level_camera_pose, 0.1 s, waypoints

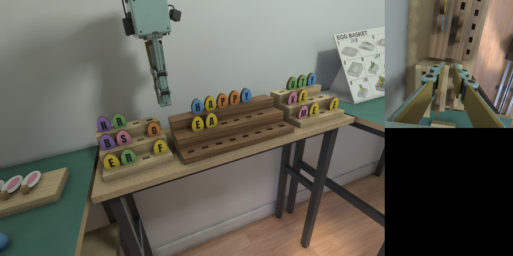R -103 159 542, 1 100 0, 34 0 -94, 21. Base. Camera 1144, -5 44 89, 99 11 0
R474540386501600500534500406021 B500500500

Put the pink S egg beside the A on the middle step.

R461538383500600500532500405021
